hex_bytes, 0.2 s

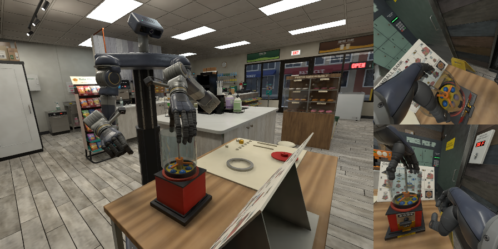R -197 228 560, 64 76 -12, 28 -38 -88, 8, tips 17 31 106, 18 64 108, 7 43 74, -10 40 66, -21 39 59. L -40 155 535, -10 99 -6, -29 3 96, 96, tips 16 22 118, 21 -110 121, 4 -109 124, -13 -105 122, -28 -101 104. Base. Camera 1314, -1 22 98, 100 4 0

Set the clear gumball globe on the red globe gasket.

800800800800800800EAB8008008008008008008008008008008008008008008008008008008008008000008008008007F980780E8118027F980081380C800800800800800800
